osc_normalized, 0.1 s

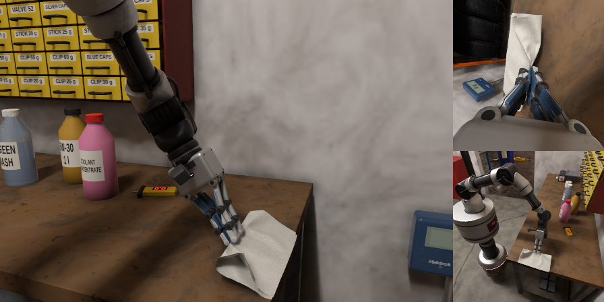R 588 -144 42, 0 -54 -84, 0 84 -54, 2. Camera 35 -339 345, 91 34 -24, 35 -94 0

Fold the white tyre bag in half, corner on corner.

[-0.005, 0.082, -0.013, -0.029, 0.008, -0.001, 1.00]
